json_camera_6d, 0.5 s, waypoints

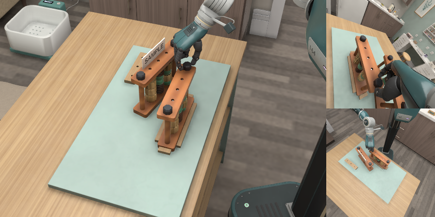R 76 -142 1343, 1 69 72, -91 30 -28, 18, tips 12 24 125, 19 70 125, 6 45 70, -10 42 62, -21 40 56. Base. Camera 1064, 0 -69 -72
{"arm": {"position": [0.076, -0.142, 1.343], "rotation": [0.410, 0.656, -0.633, -0.912, 0.300, -0.279], "gripper": 0.018, "thumb": [0.012, 0.024, 0.125], "index": [0.019, 0.070, 0.125], "middle": [0.006, 0.045, 0.070], "ring": [-0.010, 0.042, 0.062], "little": [-0.021, 0.040, 0.056]}, "base": [0.000, 0.000, 0.000]}

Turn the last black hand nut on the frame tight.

{"arm": {"position": [0.076, -0.142, 1.343], "rotation": [0.409, 0.656, -0.634, -0.912, 0.300, -0.279], "gripper": 0.000, "thumb": [0.006, 0.041, 0.124], "index": [0.026, 0.052, 0.123], "middle": [0.006, 0.045, 0.069], "ring": [-0.010, 0.041, 0.062], "little": [-0.021, 0.040, 0.056]}, "base": [0.000, 0.000, 0.000]}
